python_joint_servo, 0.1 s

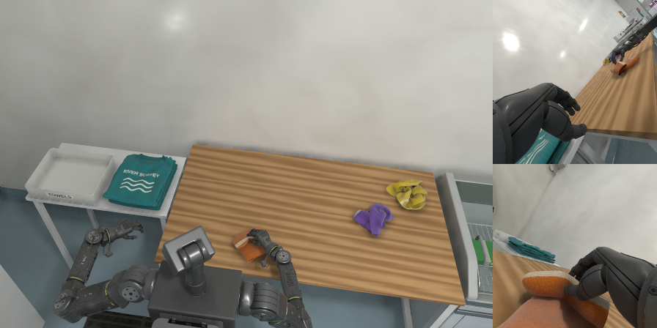R joints 6 29 -18 92 115 -31 -70, 530 -122 68, 39 68 -62, 60 32 73, 10, tips 12 25 105, 18 49 106, 3 47 106, -11 42 103, -23 42 92. L joints -23 55 20 99 -54 52 103, 435 368 125, 39 -42 -82, -56 60 -58, 24, tips 12 -21 104, 18 -58 105, 3 -58 105, -11 -58 102, -23 -60 92. Torso joints 738. Base. Camera -529 -192 1651, 69 7 -72, 13 -99 3
right.servo_j([0.109, 0.501, -0.312, 1.601, 2.007, -0.542, -1.227])
right.gripper.move(0.010)
right.move_thumb(0.012, 0.025, 0.105)
right.move_index(0.018, 0.049, 0.106)
right.move_middle(0.003, 0.047, 0.106)
right.move_ring(-0.011, 0.042, 0.103)
right.move_little(-0.023, 0.042, 0.092)
left.servo_j([-0.394, 0.960, 0.341, 1.732, -0.947, 0.912, 1.790])
left.gripper.move(0.024)
left.move_thumb(0.012, -0.021, 0.104)
left.move_index(0.018, -0.058, 0.105)
left.move_middle(0.003, -0.058, 0.105)
left.move_ring(-0.011, -0.058, 0.102)
left.move_little(-0.023, -0.060, 0.092)
torso.move(0.738)
base.move(0.000, 0.000, 0.000)

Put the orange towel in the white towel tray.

right.servo_j([0.144, 0.582, -0.380, 1.670, 1.938, -0.460, -1.064])
right.gripper.move(0.000)
right.move_thumb(0.013, 0.031, 0.104)
right.move_index(0.018, 0.045, 0.105)
right.move_middle(0.003, 0.045, 0.105)
right.move_ring(-0.010, 0.041, 0.102)
right.move_little(-0.024, 0.042, 0.092)
left.move_thumb(0.013, -0.021, 0.104)
